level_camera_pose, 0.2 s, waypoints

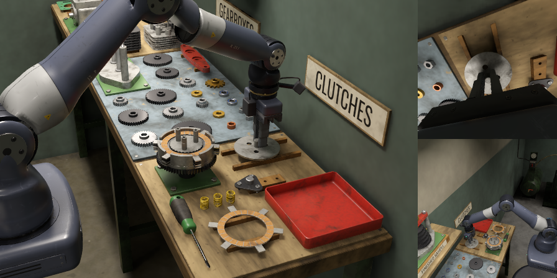R 126 672 1137, -1 100 -1, 37 -1 -93, 15. Base. Camera 715, 0 51 86, 100 0 0
R531668534499600499537499407015 B500500500

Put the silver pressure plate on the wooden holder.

R531670534499600499537500407009
